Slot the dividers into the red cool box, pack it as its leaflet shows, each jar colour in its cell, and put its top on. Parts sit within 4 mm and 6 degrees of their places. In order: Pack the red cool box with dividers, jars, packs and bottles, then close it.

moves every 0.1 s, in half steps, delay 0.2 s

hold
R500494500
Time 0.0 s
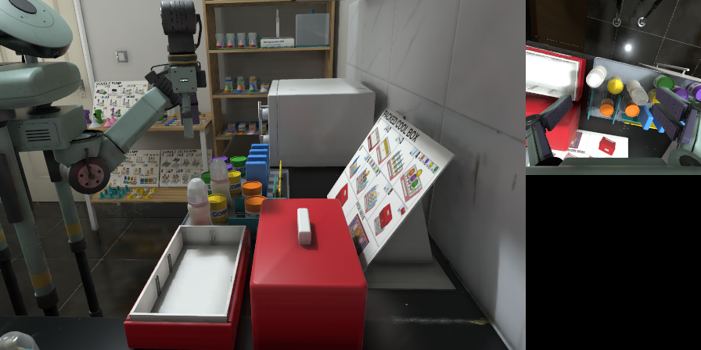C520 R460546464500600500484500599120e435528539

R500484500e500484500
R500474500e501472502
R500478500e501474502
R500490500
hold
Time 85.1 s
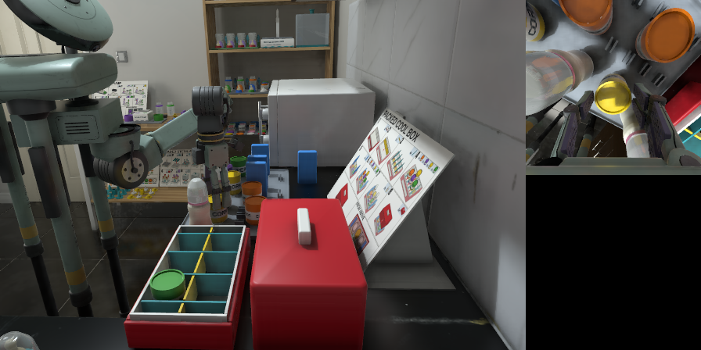C520 R471591467499600500549500413059e462549555

hold
hold
hold
hold
hold
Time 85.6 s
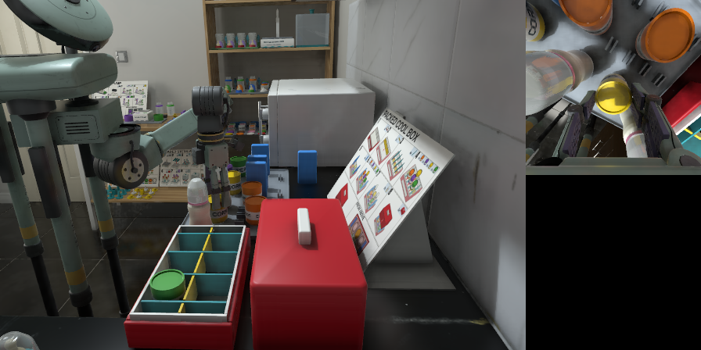C520 R471591467499600500549500413055e462549555

R500480500e501496497
R500456500e500486494
R500430500e496468489
R500408500e495458485
R500398500e494452481
R500398500e492452477
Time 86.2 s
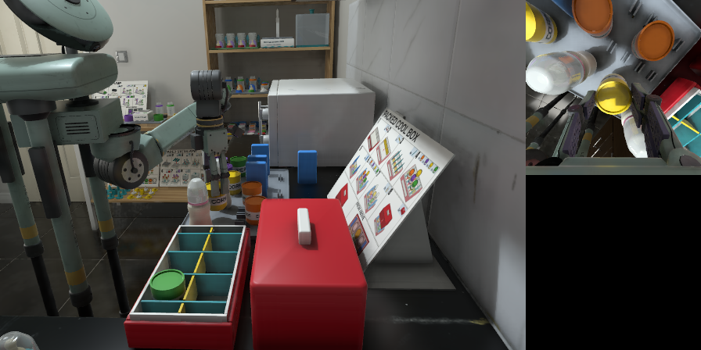C520 R471579468499600500549500413055e462546554

R500408494e495452474
R501426485e500458470
R505444466502502499500
R509458446500506500500
R510476425500512500500
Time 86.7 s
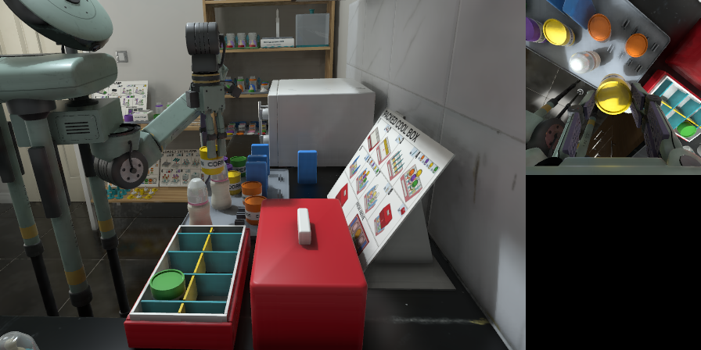C520 R471555465499600500549500413055e460533548

R511490408499518498500
R513502396499520498500e544480411
R515512396497522499500e558508404
R514520394497524499500e562524398
R514524392497526499500e550520398
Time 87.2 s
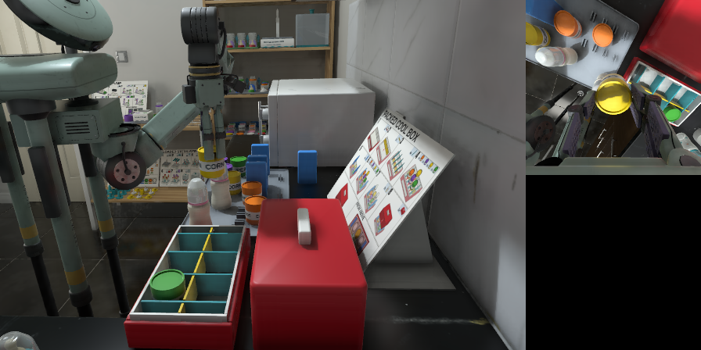C520 R474551442499600501536501407055e468524528

R512526394497526499500e533512404
R512530399497524499500e524512409
R513538401497520499500e520516411
R513548402497516499500
R511556420497512499500
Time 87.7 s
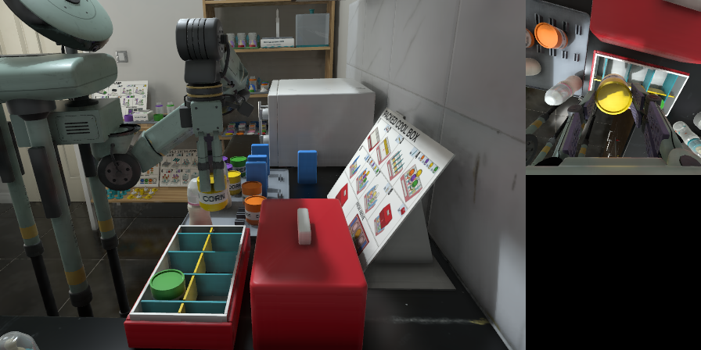C520 R478558414499600500514500401055e480528501

R507558440497508499500
R505554465
R503542484500502500500
R501522497
hold
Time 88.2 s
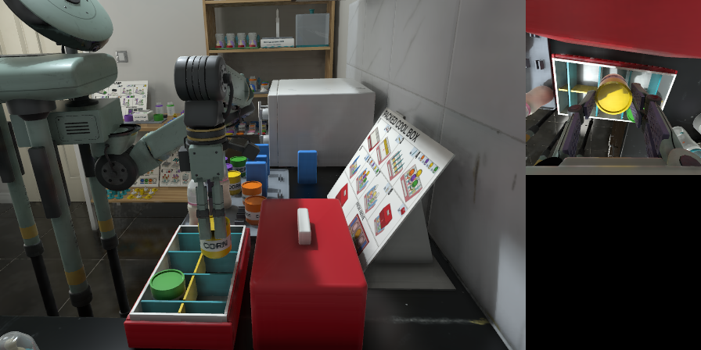C520 R480572397500600500506500400055e484534485

hold
R500500500
R500502500
R500516500
R501532502
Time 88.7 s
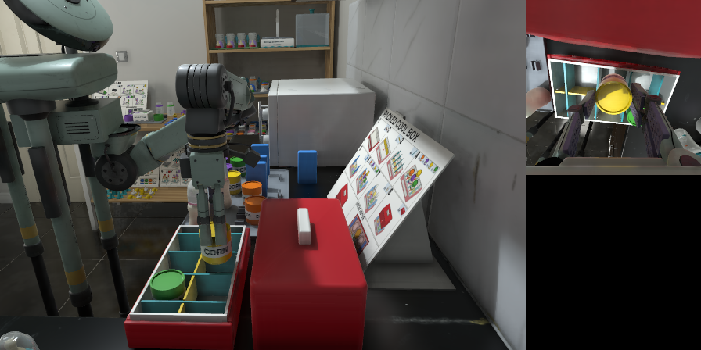C520 R480574397500600500506500400055e484535485

R501544502
R501546502
R500538500
R500528500
R500522500
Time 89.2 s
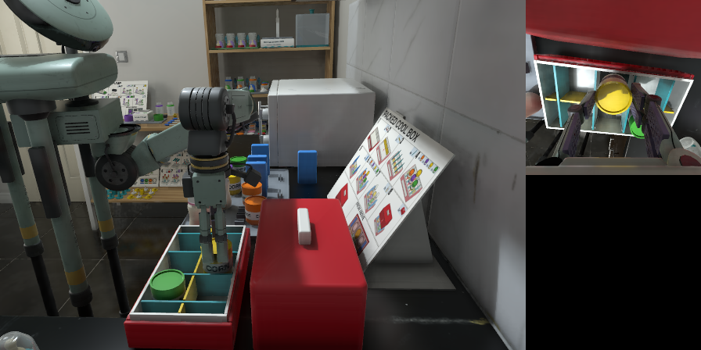C520 R480584397500600500505500400055e486539486

R500518500
hold
R500502500
hold
hold
R500500500
hold
hold
hold
R500500500500500500511
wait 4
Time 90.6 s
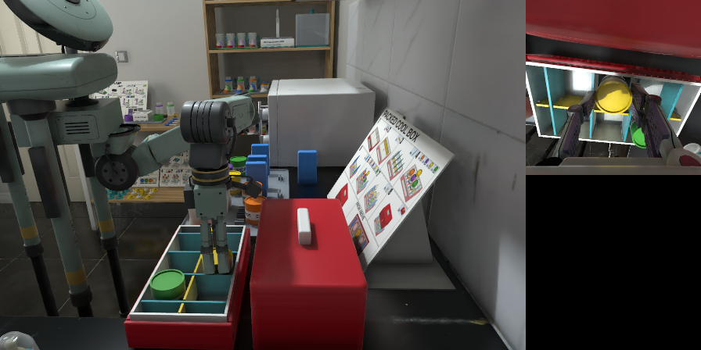C520 R480588397500600500506500400055e487541486

hold
hold
hold
R500494500
R500476500
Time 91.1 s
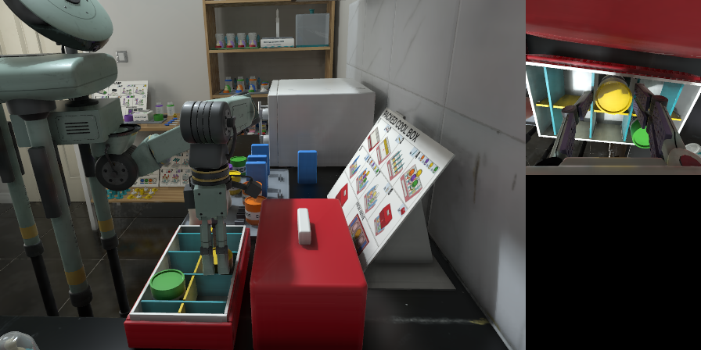C520 R480588397500600500506500400067e487541486

R499456504
R498438518
R497432535
R496438556500504500500
R494450576500506500500
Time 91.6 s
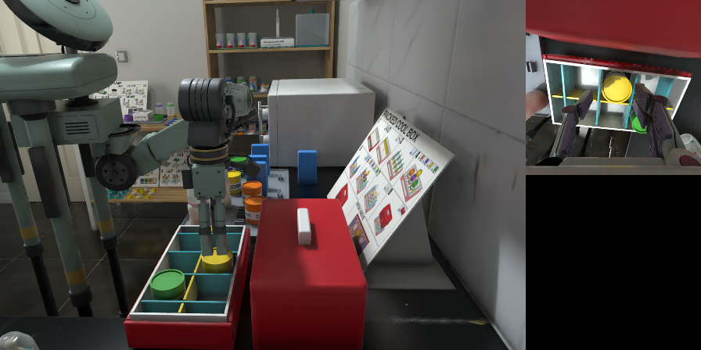C520 R480577400500600500506500400067e485537487

R494462593500508500500e492498583
R493474604500512500500e493510591
R493486610501514502500e491518596
R493494608503514501500e487522593
R491498611503516501500e483530592
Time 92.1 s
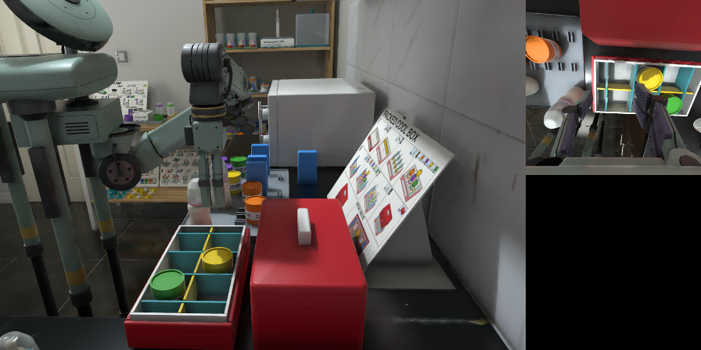C520 R478566423500600499498499400067e483534507

R491498611503516501503e472524596
R493500608503516501500e454508600
R491500609503518501500e434496605
R491498611503518501500e423496602
R493498610503518501500e422506594
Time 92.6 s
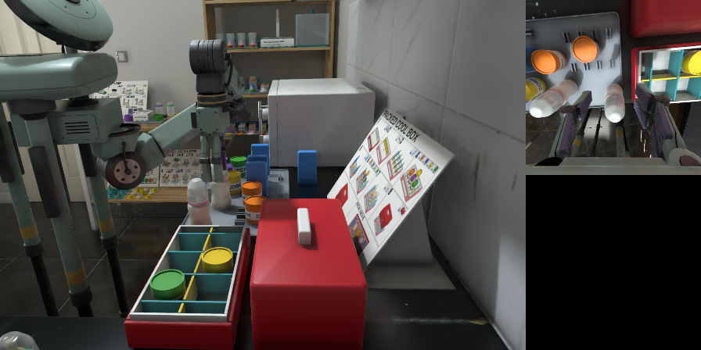C520 R476566453500600499483499401070e475539534

R493500610501518502500e409506592
R493500608501518502500e394498585
R491498611502518499500e382492576
R491498611502518499500e377492565
R491500611501516502500e375496553
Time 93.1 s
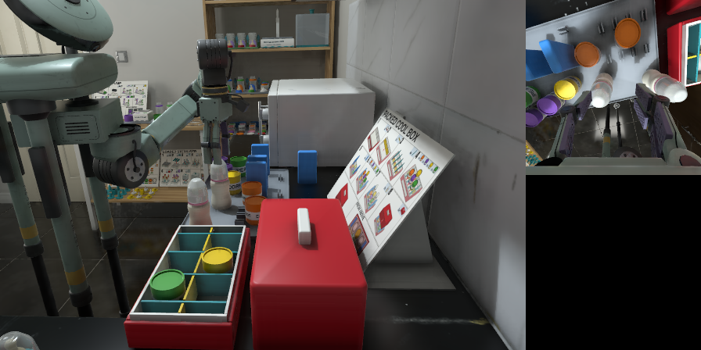C520 R474565482500600499467499406070e452540559

R493504608501514502500e385504541
R493508610502514499500e390508531
R493514604502512499500e391502520
R492524600502510499500e396504512
R494536589502508499500e409504506
